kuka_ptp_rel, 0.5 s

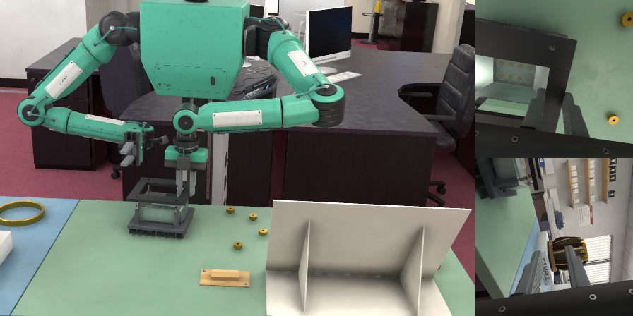R joints 11 48 -99 130 -85 -95 9, 301 -170 125, 100 0 0, 0 0 100, 30. L joints 73 29 -94 109 -109 84 82, 486 62 118, 0 0 -100, 0 100 0, 23. Torso joints 780. Base. Camera 2004 375 805, -93 -11 -35, -13 99 4

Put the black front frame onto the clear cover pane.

L: PTP_REL {A1 -1.40, A2 0.09, A3 -0.58, A4 -0.63, A5 -1.36, A6 -1.60, A7 -0.86}
L: GRIP(0.0)
